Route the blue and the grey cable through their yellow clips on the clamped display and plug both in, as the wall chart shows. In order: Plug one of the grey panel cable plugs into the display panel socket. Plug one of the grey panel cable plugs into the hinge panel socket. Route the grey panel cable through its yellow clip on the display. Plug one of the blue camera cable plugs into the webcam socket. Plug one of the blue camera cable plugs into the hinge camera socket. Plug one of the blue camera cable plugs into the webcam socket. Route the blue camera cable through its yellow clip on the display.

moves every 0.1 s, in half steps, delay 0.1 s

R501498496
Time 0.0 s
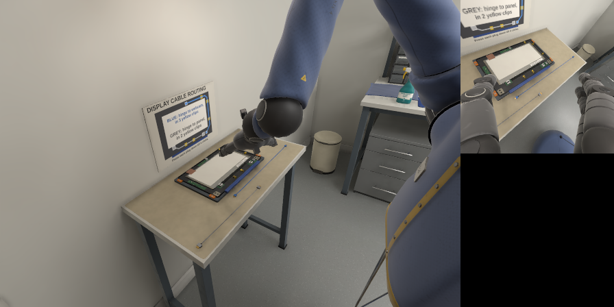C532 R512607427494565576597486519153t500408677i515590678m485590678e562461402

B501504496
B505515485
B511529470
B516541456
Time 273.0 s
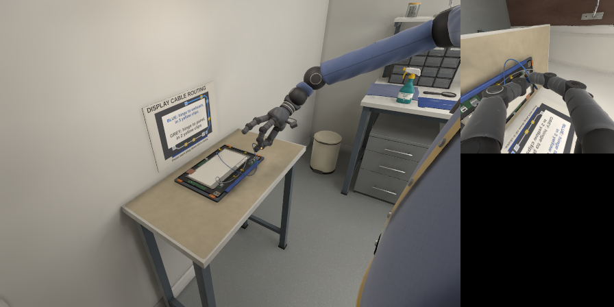C532 R525623456432553450460416464038t500479681i515494665m485584679e677526460

R537570443
R531570448
R521568450
R516566453500502500500
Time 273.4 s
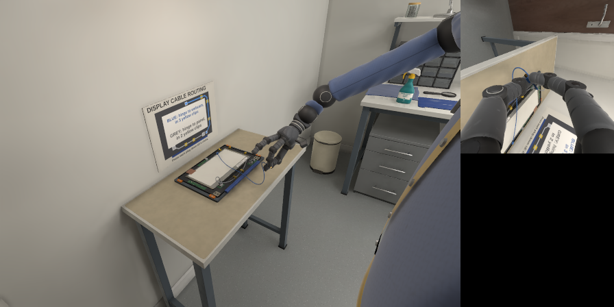C532 R533639444432553450460416464038t500479681i515494665m485584679e680530458

R514568454
R512564458e484526502
R510560463500500500500
R506552472
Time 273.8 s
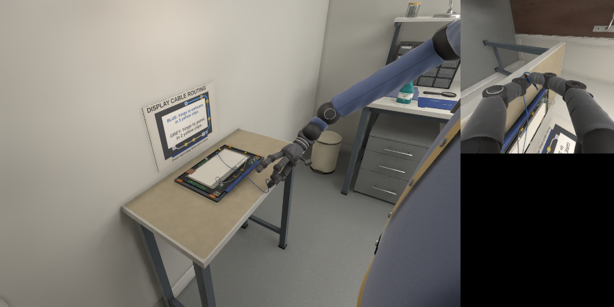C532 R536653435431553450460415465038t500479681i515494665m485584679e679535457

R505548481
R501540487
R500532494
R499526497
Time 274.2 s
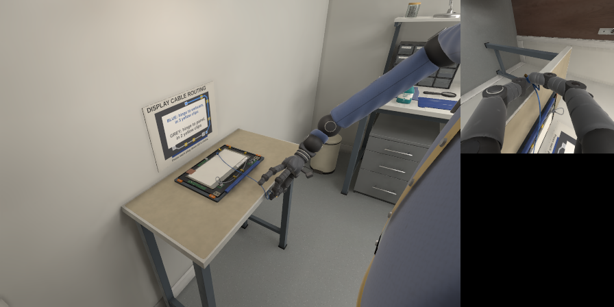C532 R537664432431553450460415465038t500479681i515494665m485584679e675541458

R499516497
R499508497
R501502498
hold
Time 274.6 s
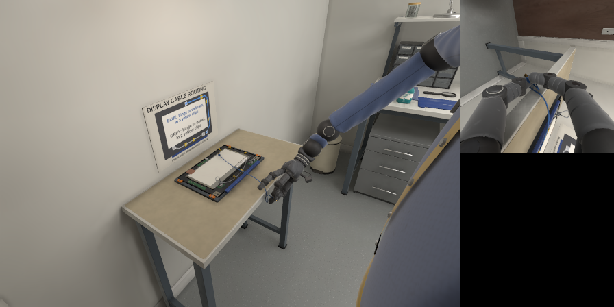C532 R537668431431553450460415465038t500479681i515494665m485584679e674543458

hold
hold
hold
hold
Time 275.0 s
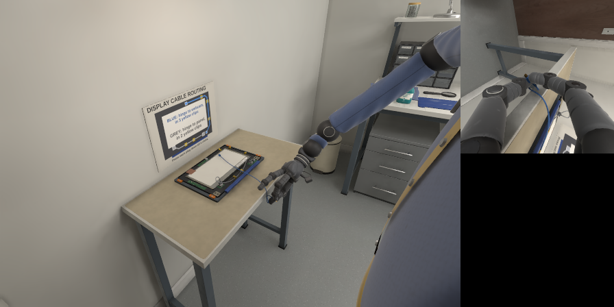C532 R537669431431553450460415465038t500479681i515494665m485584679e674543458

R500496500
hold
hold
R499498497
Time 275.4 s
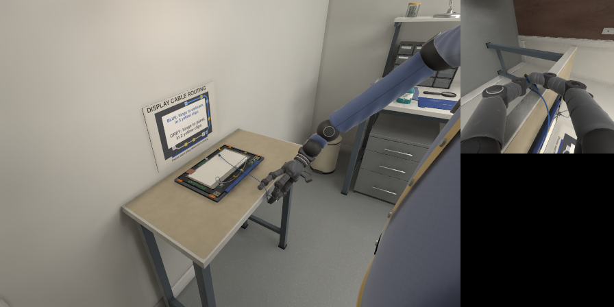C532 R537669432431553450460415465038t500479681i515494665m485584679e674543458

hold
hold
hold
hold
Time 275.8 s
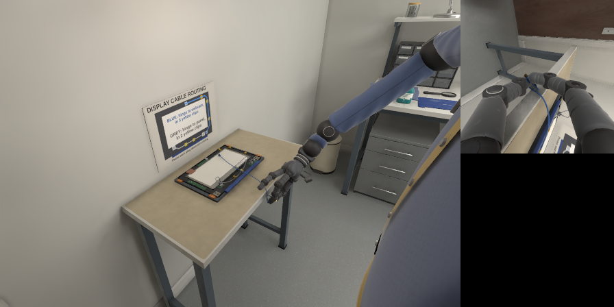C532 R537669432432553450460415465038t500479681i515494665m485584679e673543458

hold
hold
hold
hold
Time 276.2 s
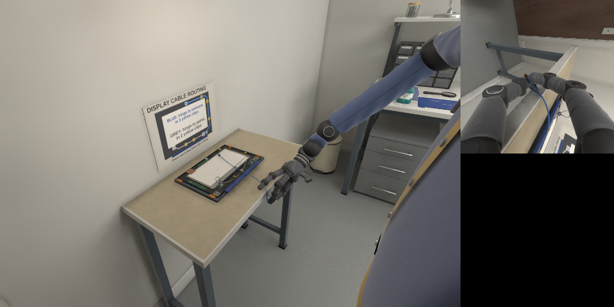C532 R537669432431553450460415465038t500479681i515494665m485584679e673543458

hold
hold
hold
hold
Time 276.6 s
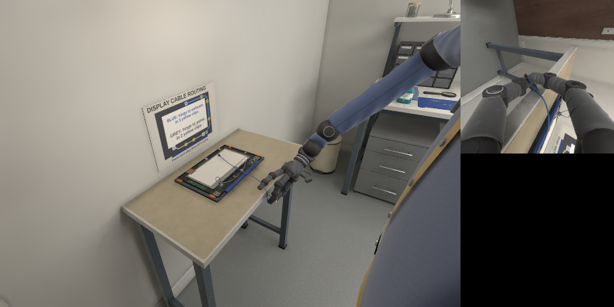C532 R537669432431553450460415465038t500479681i515494665m485584679e673543458

hold
hold
hold
hold
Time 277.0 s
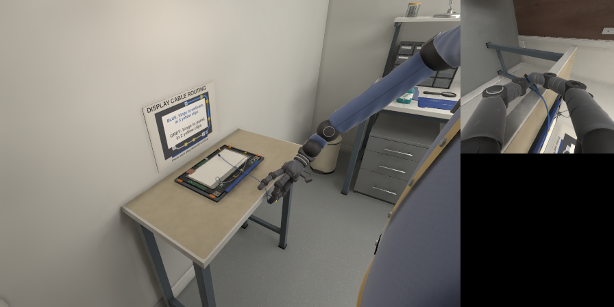C532 R537669432431553450460415465038t500479681i515494665m485584679e673543458

hold
hold
hold
hold
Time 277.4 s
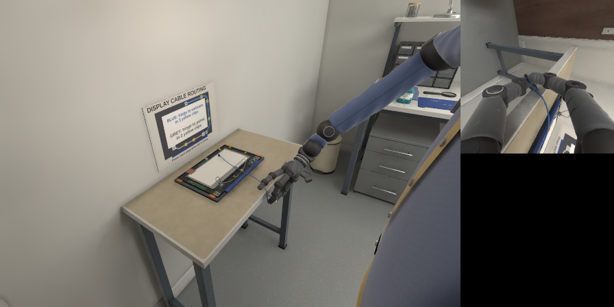C532 R537669432431553450460415465038t500479681i515494665m485584679e673543458

hold
hold
hold
hold
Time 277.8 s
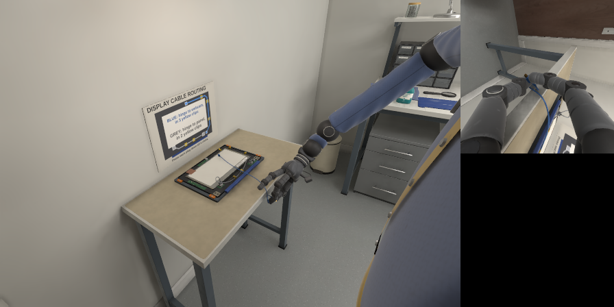C532 R537669432431553450460415465038t500479681i515494665m485584679e673543458

hold
hold
hold
hold
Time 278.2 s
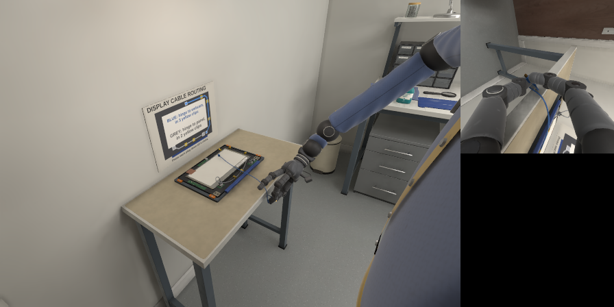C532 R537669432431553450460415465038t500479681i515494665m485584679e673543458

hold
hold
hold
hold
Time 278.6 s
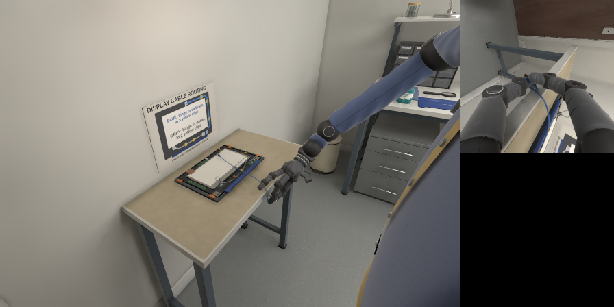C532 R537669432431553450460415465038t500479681i515494665m485584679e673543458

hold
hold
hold
hold
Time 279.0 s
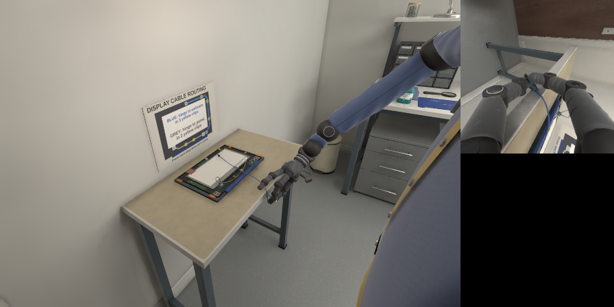C532 R537669432431553450460415465038t500479681i515494665m485584679e673543458

hold
hold
hold
hold
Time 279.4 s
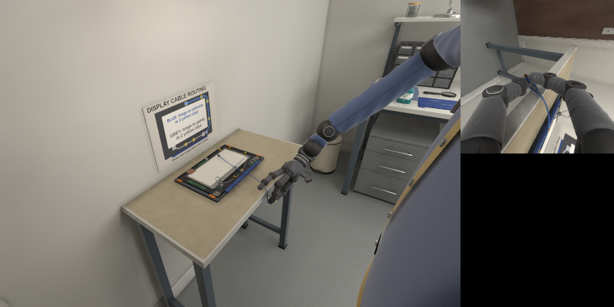C532 R537669432431553450460415465038t500479681i515494665m485584679e673543458

hold
hold
R501478496
R503456497
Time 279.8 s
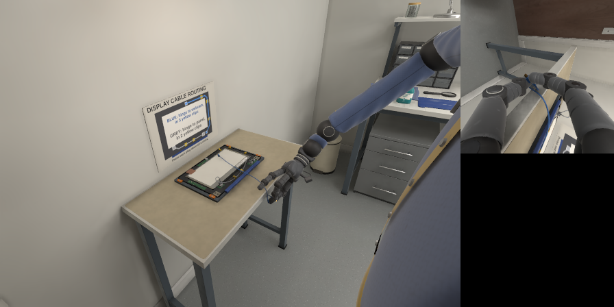C532 R537667432432553450460415465038t500479681i515494665m485584679e674543458

R503440499
R499434502
R495426507e520464499
R491416512e520460499
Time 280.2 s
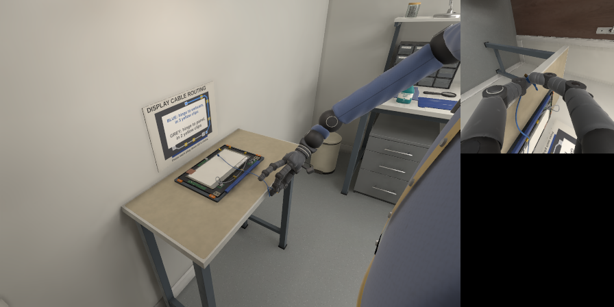C532 R537656432431553451460415465038t500479681i515494665m485584679e678538457

R485410518
R480410524501498503500
R474410533503496503500
R466408543502496505500
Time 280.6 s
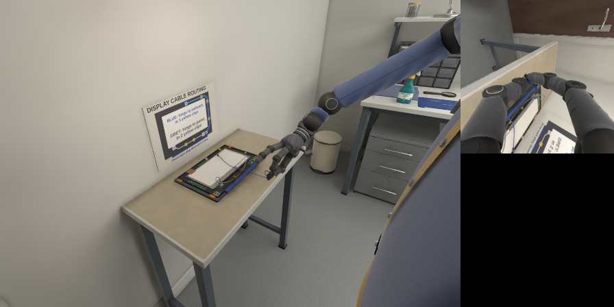C532 R534638437431553451461415464038t500479681i515494665m485584679e682530457

R463410546502494505500
R462410549505496504500
R460408549505496504500e482476512
R460408549504496506500
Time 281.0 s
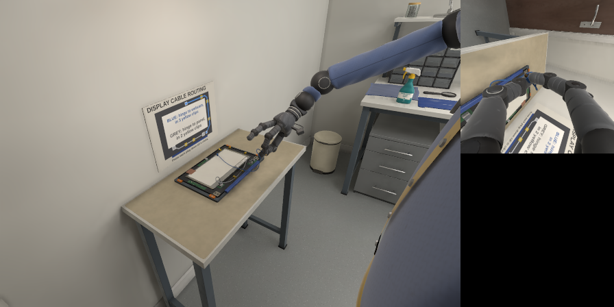C532 R526620447431552450464415460038t500479681i515494665m485584679e682526458

R460408549504494506500
R462410549503496503500
R460410549503496503500
R462410549504496506500
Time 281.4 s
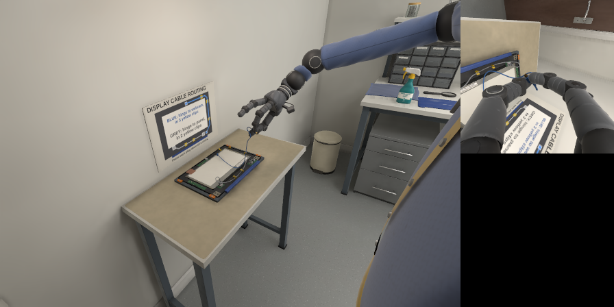C532 R518601458431551449468415457038t500479681i515494665m485584679e677521460

R460408549504496506500e465478519
R462410549504496506500
R462410549505496504500
R464414548507496505500
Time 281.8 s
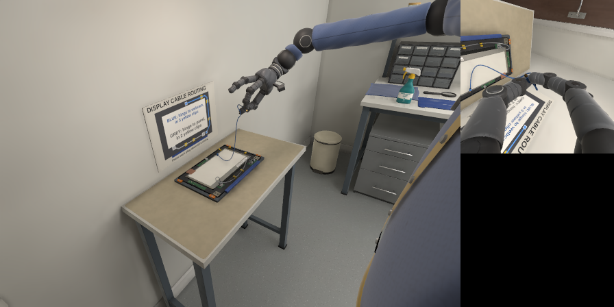C532 R509581471430550449474415454038t500479681i515494665m485584679e669516464

R467410552506494507500
R471412553506494507500
R472414551506494507500e455470517
R473416552508494507500e456466515
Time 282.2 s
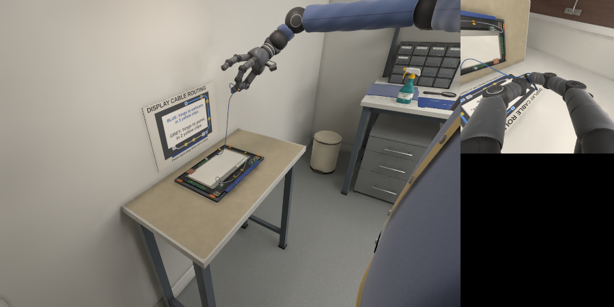C532 R504565481430549448479416450038t500479681i515494665m485584679e663513467

R480416546508494507500e461464513
R487414540507494509500
R494416526507494509500
R508424514507494509500
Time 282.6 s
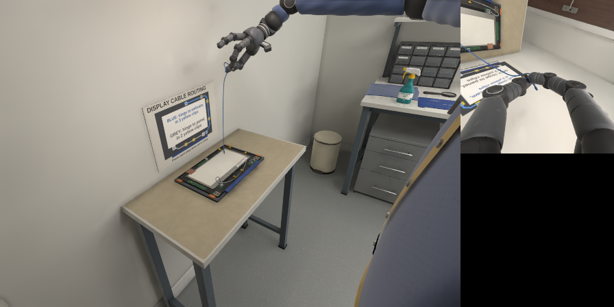C532 R500548491429547447487418445038t500479681i515494665m485584679e656505469

R541450484508494507500
R575478461508494507500
R596496447506494507500
R597498443503494508500
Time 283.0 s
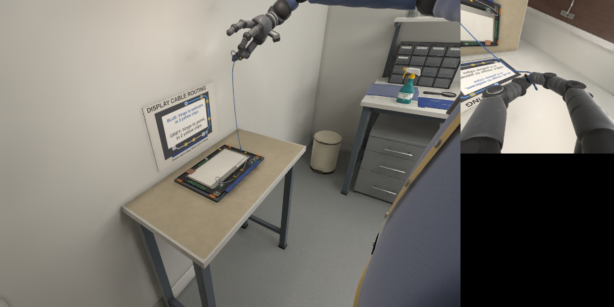C532 R510540487429546447493420440038t500479681i515494665m485584679e663503467

R593500444503494508500e593506459
R593500444504492506500
R593498444506492507500
R593500444504492506500
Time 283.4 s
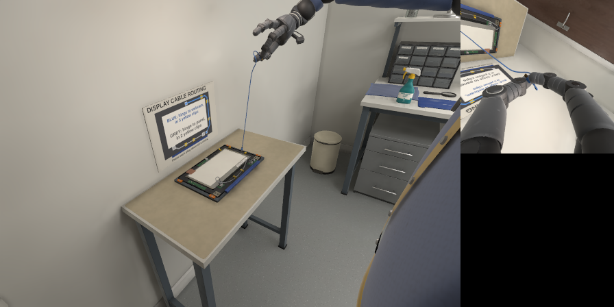C532 R532540475429544446500423436038t500479681i515494665m485584679e688505455

R594498444504494506500
R596498445504494506500
R597498443506492507500
R592500445504492506500
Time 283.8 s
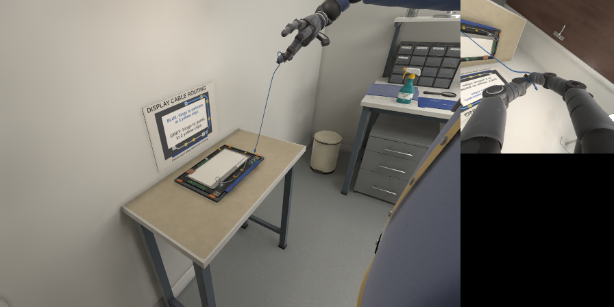C532 R550540465428543445505425434038t500479681i515494665m485584679e703507446

R582510450502494505500e565516444
R570524458502494505500e554516450
R553544469503494503500
R536562480502496501500
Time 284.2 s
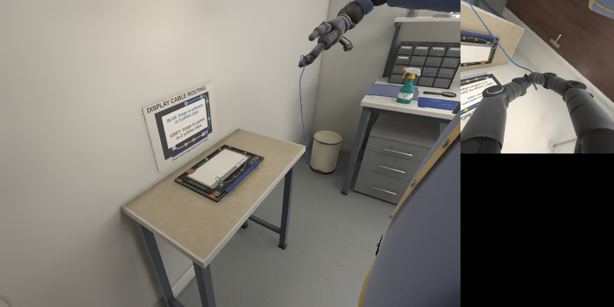C532 R566544456429542444511428432038t500479681i515494665m485584679e717509433

R517576489
R510588495
R505592498
R506586496
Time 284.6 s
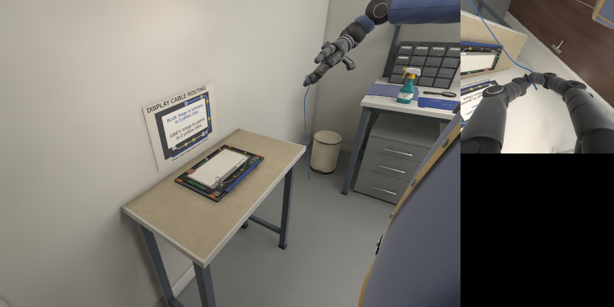C532 R569561455429542443512428432038t500479681i515494665m485584679e720510430

R504552495
hold
hold
hold
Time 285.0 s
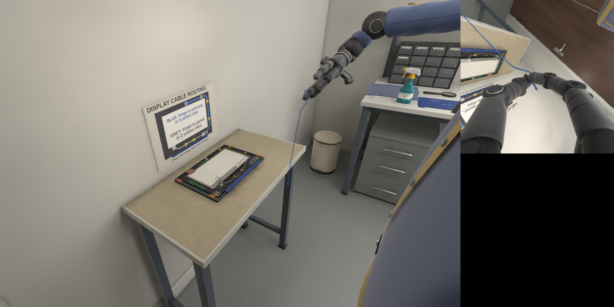C532 R570570455429542443512428432038t500479681i515494665m485584679e719509431

hold
hold
hold
hold
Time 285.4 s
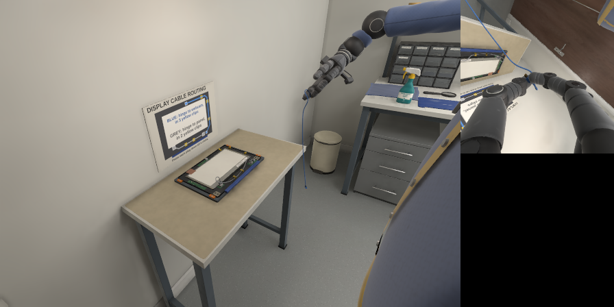C532 R570570455429542443512428432038t500479681i515494665m485584679e719509431

hold
hold
hold
hold
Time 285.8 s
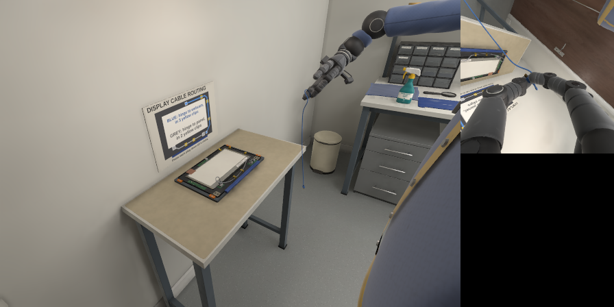C532 R570570455429542443512428432038t500479681i515494665m485584679e719509431

hold
hold
hold
hold
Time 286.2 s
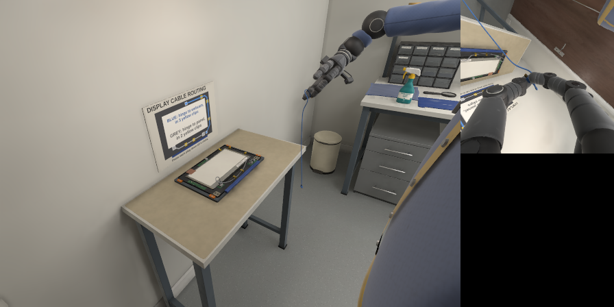C532 R570570455429542443512428432038t500479681i515494665m485584679e719509431

hold
R497538503
R492578510
R488600515
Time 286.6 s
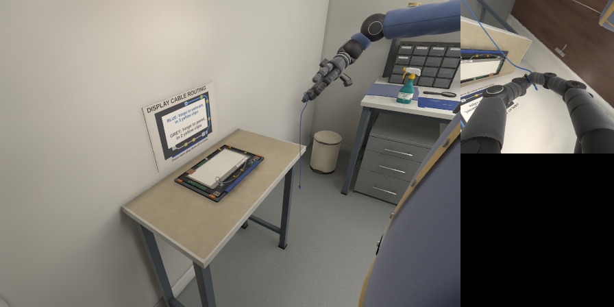C532 R570576455430543443512428432038t500479681i515494665m485584679e718510432

R488596515
R489592513
R489590513
R482584519
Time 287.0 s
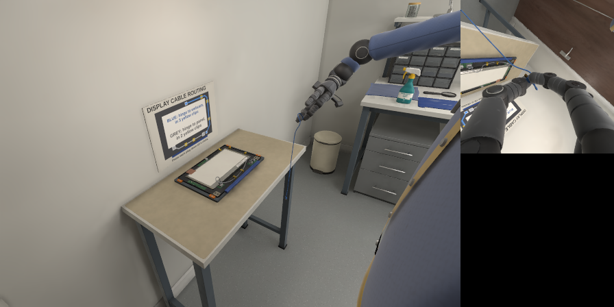C532 R567596459430542443512428432038t500479681i515494665m485584679e711511439

R475578527
R465572534
R460568536e435518546
R457564539
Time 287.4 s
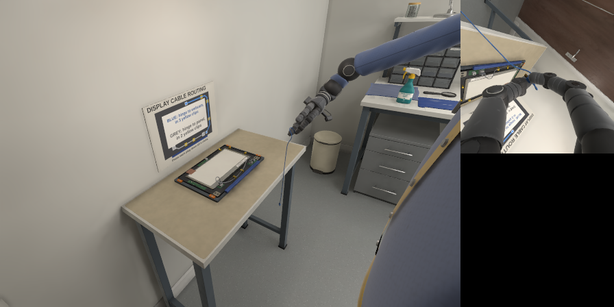C532 R560615467430542442512427432038t500479681i515494665m485584679e697516450

R456558541
R459560540
R457558539
R455554538
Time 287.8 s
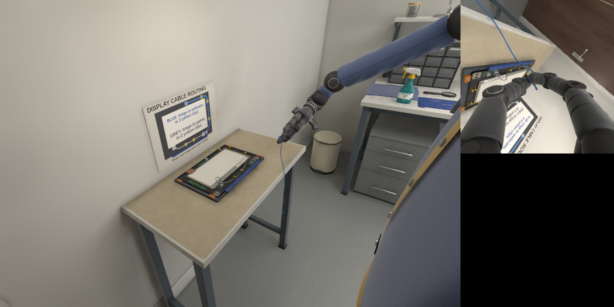C532 R552626475430542442513428432038t500479681i515494665m485584679e686520456

R452548535
R450538534
R448534529e433528523
R446526528502502501500
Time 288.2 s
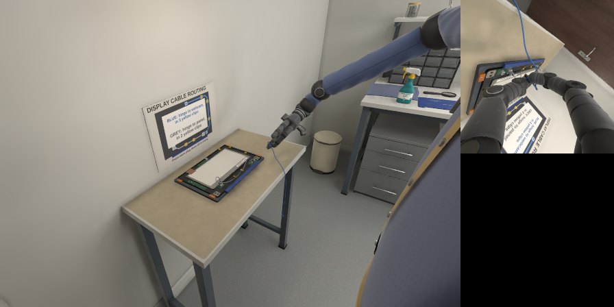C532 R541638484430542443512428432038t500479681i515494665m485584679e668528463

R447522527
R450518524
R456518519
R469510514
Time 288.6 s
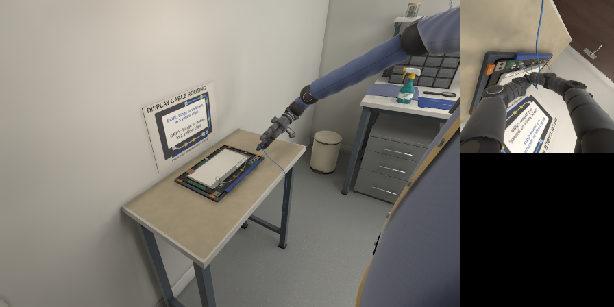C532 R532642489430542443512428432038t500479681i515494665m485584679e659532466

R483504506
hold
R499496497
hold
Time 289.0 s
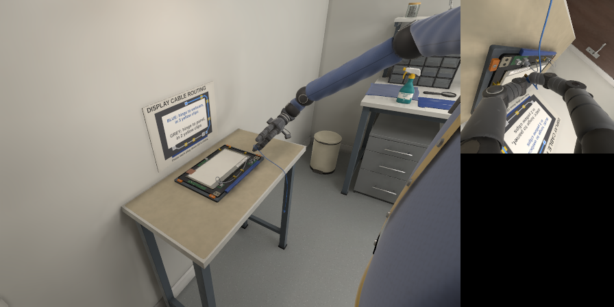C532 R528644491429542443512428432038t500479681i515494665m485584679e655534467

hold
hold
hold
hold
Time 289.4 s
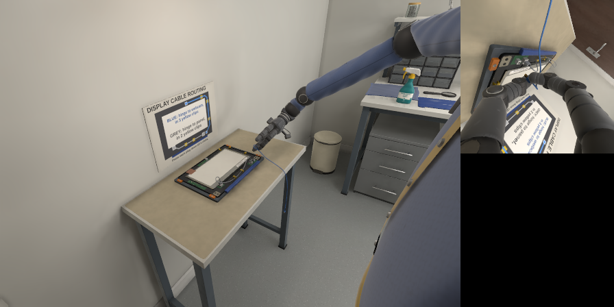C532 R528644491429542443512428432038t500479681i515494665m485584679e654534467

hold
hold
R490508492
R483520489
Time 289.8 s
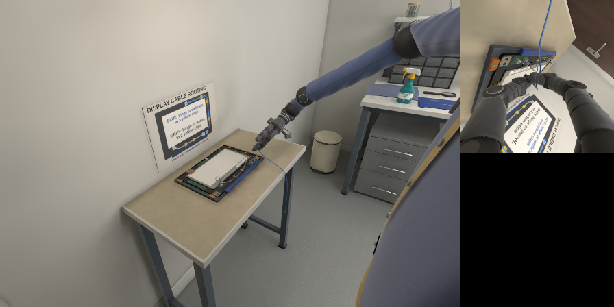C532 R528644491429542443512428432038t500479681i515494665m485584679e655534467

R478526485
R482524486
R484520487
R488516487
